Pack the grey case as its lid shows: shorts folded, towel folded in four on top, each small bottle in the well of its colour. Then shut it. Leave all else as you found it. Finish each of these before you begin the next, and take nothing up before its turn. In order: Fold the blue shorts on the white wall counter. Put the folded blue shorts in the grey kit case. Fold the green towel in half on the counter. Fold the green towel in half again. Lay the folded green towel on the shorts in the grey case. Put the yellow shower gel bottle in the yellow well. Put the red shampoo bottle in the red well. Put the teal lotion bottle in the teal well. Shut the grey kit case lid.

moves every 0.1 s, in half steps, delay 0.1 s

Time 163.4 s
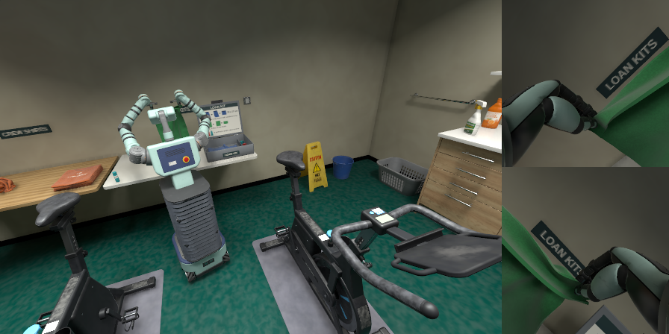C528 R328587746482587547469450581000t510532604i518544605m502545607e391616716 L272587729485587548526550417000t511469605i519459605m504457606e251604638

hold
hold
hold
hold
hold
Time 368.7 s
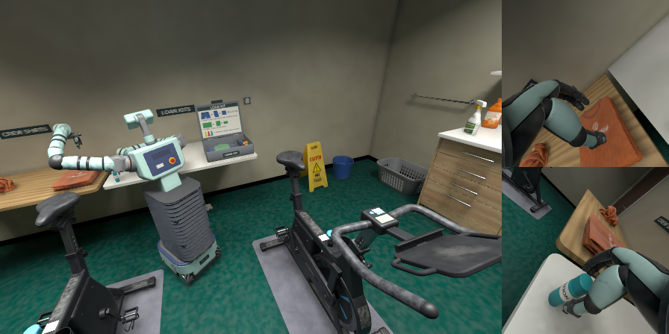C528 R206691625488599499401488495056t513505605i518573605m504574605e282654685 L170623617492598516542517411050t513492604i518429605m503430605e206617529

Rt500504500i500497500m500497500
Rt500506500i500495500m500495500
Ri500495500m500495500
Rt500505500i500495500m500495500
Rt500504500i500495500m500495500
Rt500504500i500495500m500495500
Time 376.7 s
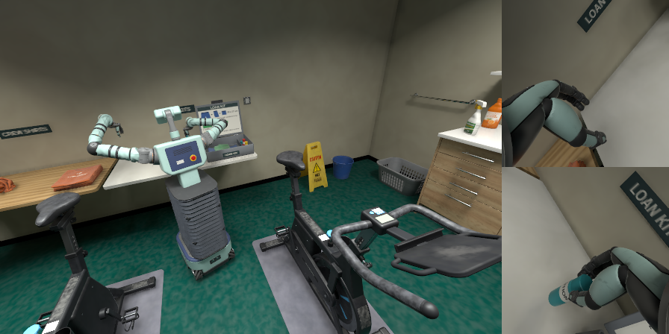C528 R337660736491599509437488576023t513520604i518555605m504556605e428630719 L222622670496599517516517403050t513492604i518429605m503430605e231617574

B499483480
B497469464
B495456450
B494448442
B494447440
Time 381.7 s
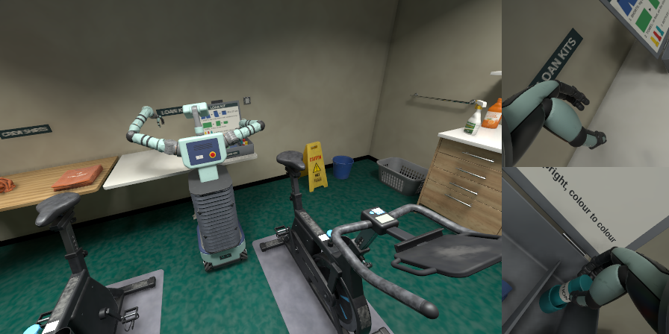C528 R462685783497599512477488596023t513520605i518555605m503557605e511635695 L285623723502599517486517403050t513492604i518429605m503430605e267617629

R500510498
R500510498
R500510498
R500506498
R501504496
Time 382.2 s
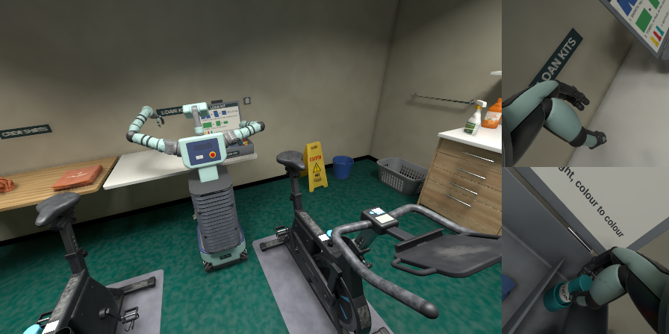C528 R462689784497599512477488596023t513520605i518555605m503557605e511637695 L285623723502599517486517403050t513492604i518429605m503430605e267617629

hold
hold
Rt501512497i499492498m501495498
Rt501513497
Rt501515496i499490497m501494498 E499498
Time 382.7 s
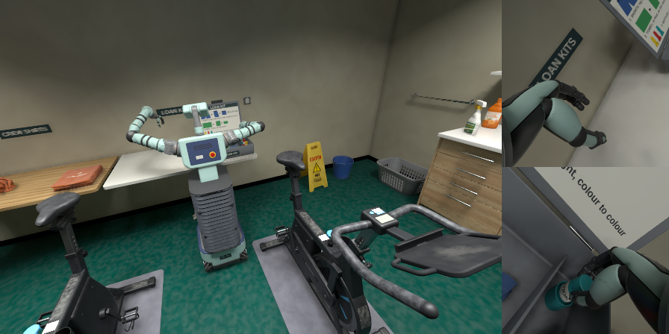C528 R462689783497599512477488596023t513521604i518555605m503557605e511637695 L285623723502598517486517403050t513492604i518429605m503430605e267617629

E490483
E476457
E464436
E463433
E474452
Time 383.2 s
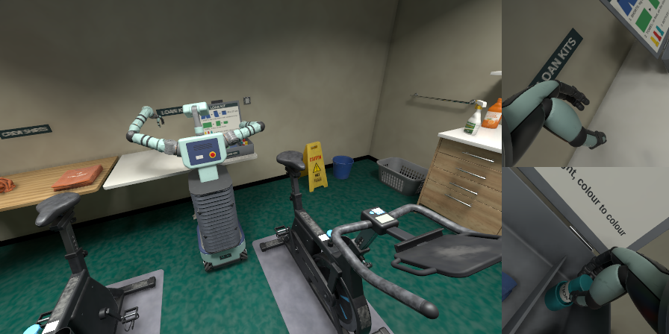C528 R462689783497599512477488596023t513521604i518555605m504557605e511637695 L285623723502598517486517403050t513492604i518429605m503430605e267617629

hold
hold
hold
hold
hold
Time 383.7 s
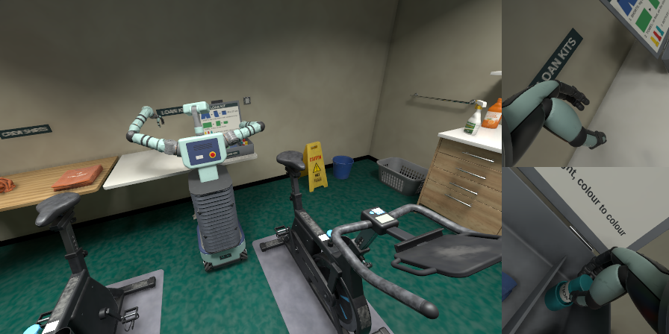C528 R462689783497599512477488596023t513521604i518555605m504557605e511637695 L285623723502598517486517403050t513492604i518429605m503430605e267617629

hold
Rt502512497i499492498m500495499
Rt501505499i500497499m500498499
Rt500499500i500501500m500501500
Ri500501500
Rt499498500i500502500m500502500
Rt500498500i500502500m500502500
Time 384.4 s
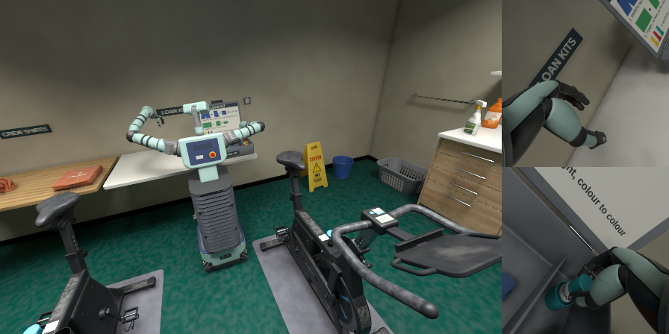C528 R462690783497599512477488596026t513519605i518557605m503558605e511637695 L285623723502599517486517403050t513492604i518429605m503430605e267617629

R500498498t500495500i500506500m500505500
Rt500492500i500510500m500509500
Rt500494500i500508500m500507500
hold
hold
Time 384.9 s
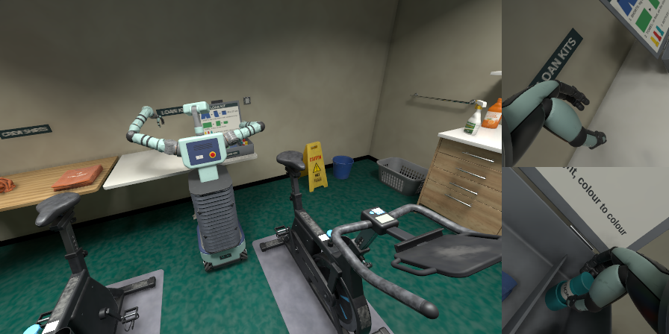C528 R462690783497599512477488596042t513512605i518566605m503566605e511637695 L285623723502599517486517403050t513492604i518429605m503430605e267617629

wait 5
R500496498
R500484498 L506496506500498494500
R500468498 L515492513499496486500
R502450496 L521490525501492478500
R502436496 L525490533501490472500
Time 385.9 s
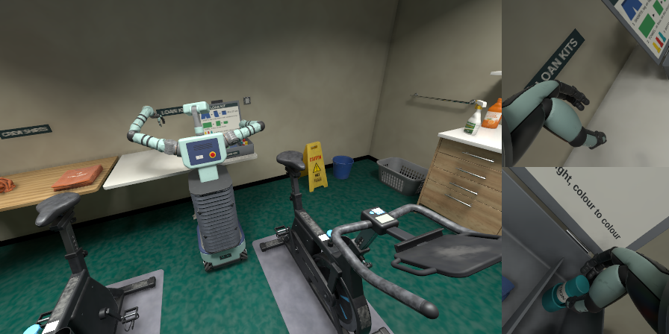C528 R462685783497599512477488596044t513511605i518567605m503567605e511636695 L288622726509598517489518402050t513492604i518429605m503430605e267617631

R510440494500502500500 L530488535501490470500
R522450491500506500500 L530488537501490470500
R541458486500508500500 L530488537501490468500
R557460486500510500500 L531488535501488468500
R563466485500510500500 L532488535501488468500
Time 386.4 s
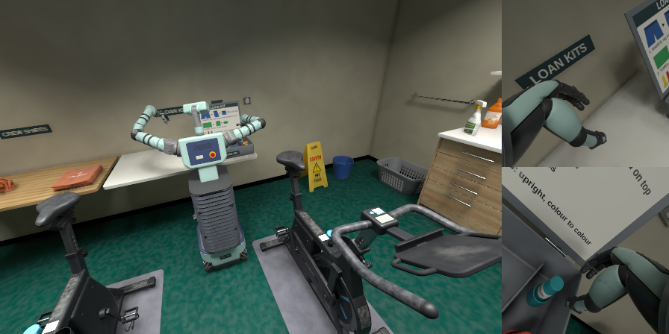C528 R469672781497599512481488597044t513511605i518567605m503567605e513629691 L297620737536591518505518402050t513492604i518429605m503430605e269618641

R563474483500510500500 L530488535501490468500
R561478485500510500500 L532490537501490470500
R562480487500510498500 L532490537501488470500
R562480487500512500500 L532490537501488468500
R561480485500512500500 L531490535503490468500
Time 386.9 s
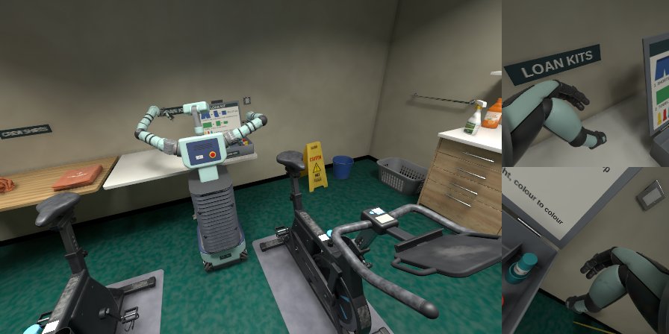C528 R486666778499599513491487599044t513511605i518567605m503567605e516620681 L306617748559577523520513403050t513492604i518429605m503430605e272620649

R563482485500510498500 L533490535503490468500
R564484487500510500500 L535490535501488468500
R564484487500510500500 L536490537501488470500
R562484487500510500500 L538488536501490470500
R552486488500510500500 L540488536501490468500
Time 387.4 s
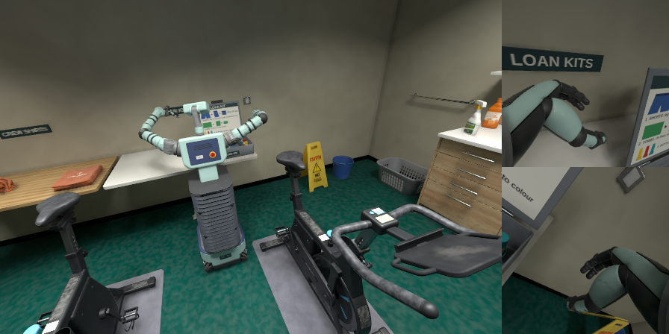C528 R504662775500599513501487599044t513511605i518567605m503567605e516614674 L317614759577556530533505406050t513492604i518429605m503430605e276622657

R536488490500508498500 L542488536501488468500e519502525
R518492493 L542488536501488468500
L542488536501488468500
R500496498500500500500 L544490536501488468500
L546488536501490468500
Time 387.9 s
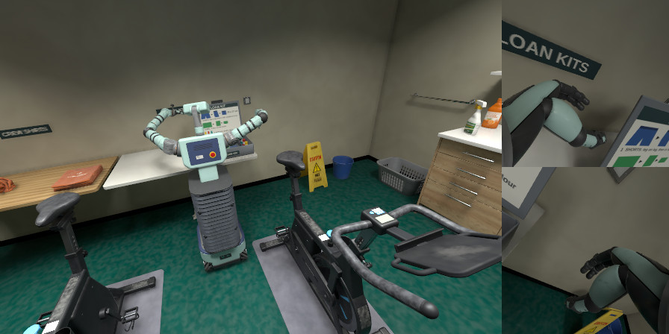C528 R511660774501599512505488599044t513511605i518567605m503567605e516612672 L330610771587531539543493410050t513492604i518429605m503430605e281623664

L544488536501490468500
L543488534501488470500
L535490527501490476500
L525492519501494482500
L512494509502496490500
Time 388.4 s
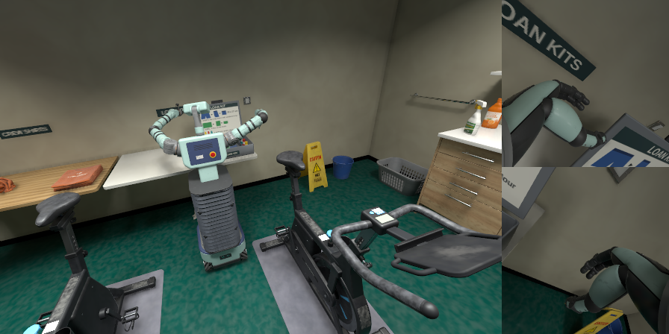C528 R511660774501599512505488599044t513511605i518567605m503567605e516612672 L341607781588507546547481414050t513492604i518429605m503430605e289622672

hold
hold
hold
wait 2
L498498494
hold
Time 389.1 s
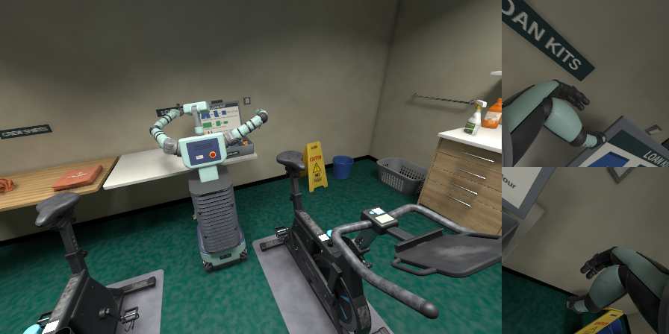C528 R511660774501599512505488599044t513511605i518567605m503567605e516612672 L342607782588505548548480414050t513492604i518429605m503430605e291622674

L498496494
hold
hold
L506498498t500494500i500505500m500505500
L516498501t500489500i500510500m500511500
L526496505t500488500i500512500m500512500
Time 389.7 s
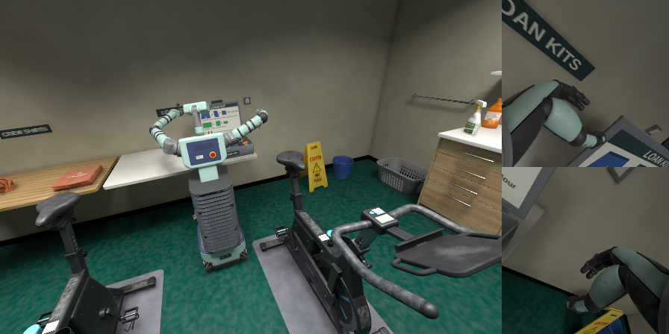C528 R511660774501599512505488599044t513511605i518567605m503567605e516612672 L343607782588505548548480414048t513491604i518430605m503431605e291622674

L532496507t500495500i500506500m500505500e523492513
L534498507t500496499i500503499m500501499e525490515
L534498507t500501500i500503500m500503500
L534498507t500497500i500504500m500504500
L532496507
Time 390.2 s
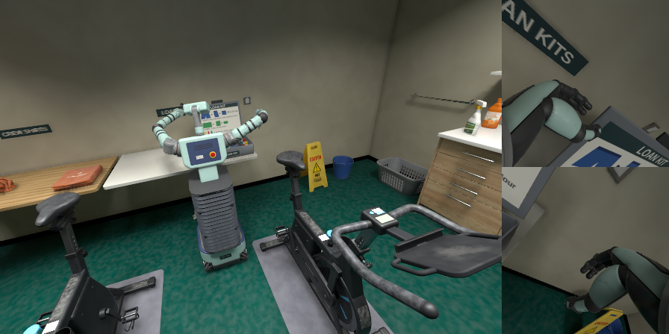C528 R511660774501599512505488599044t513511605i518567605m503567605e516612672 L352607784588505547547480414027t513480604i518441605m503441605e296620677

L528496503t500499500i500501500m500501500
L518496501t500496499i500503499m500502499
L508496498t500499500i500501500m500501500
Lt500499500i500501500
L500498496500500498500t500495499i500503499m500502499
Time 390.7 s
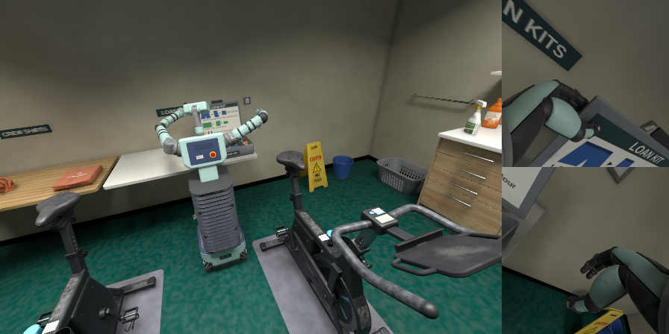C528 R511660774501599512505488599044t513511605i518567605m503567605e516612672 L358607786588505548548480414019t513477604i518446605m503445605e301619680

Lt500500501i500499500m500499500
L500496494t500501501
L500496490502500500500
L501496484504502502500
L503494480506504502500
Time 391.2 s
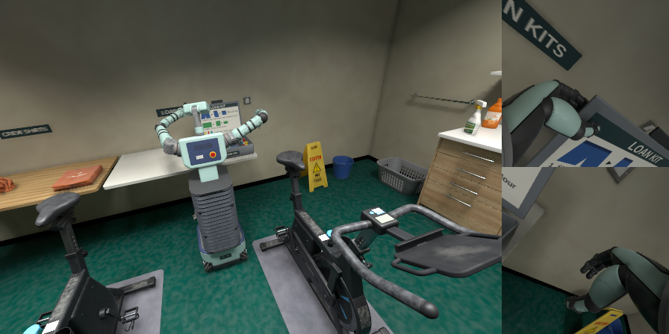C528 R511660774501599512505488599044t513511605i518567605m503567605e516612672 L358607786588504548547480414020t513477605i518445605m503444605e300619679

L505492474508504502500
L509492466512506501500m500501500
L510492460514508503500
L512494453514508503500
L514494449516508503500i500502500
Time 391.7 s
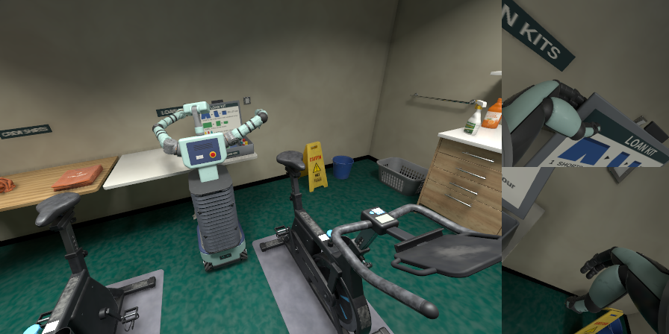C528 R511660774501599512505488599044t513511605i518567605m503567605e516612672 L360606779590502544544489411021t513477605i518443605m503443605e295620676

L516496447518510505500
L516498445518512505500i500502500m500502500
L516500445518512505500
L516502445520512507500
L516504445520512507500e481528487
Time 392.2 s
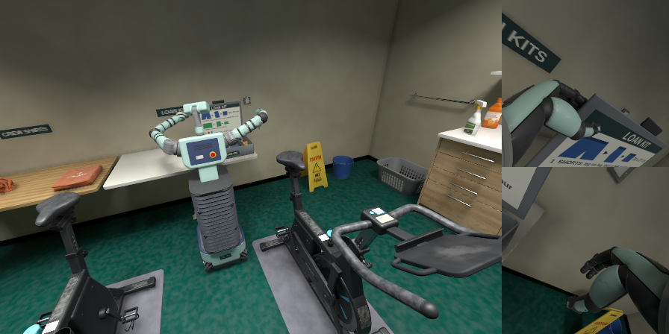C528 R511660774501599512505488599044t513511605i518567605m503567605e516612672 L364605765593500536536506407020t513477605i518444606m503445606e288629673

L516504445518512507500
L516508445518512507500
L516510447518510507500m500500499
L514512449518510507500i500499500m500499500
L514514449518512507500
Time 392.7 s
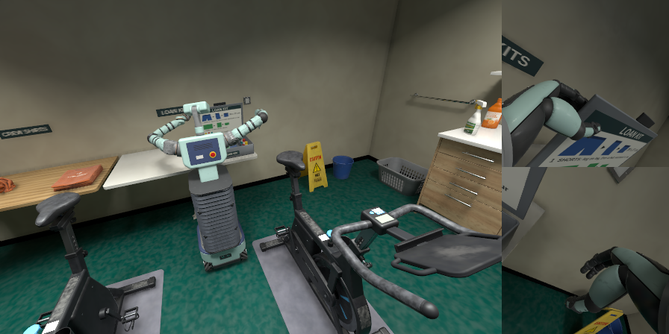C528 R511660774501599512505488599044t513511605i518567605m503567605e516612672 L369608751596501527526526407020t513477605i518445605m503445605e283638669

L514514449518512509500
L514516449518510509500
L512518449516510509500
L512520451516510509500
L512522453518510509500
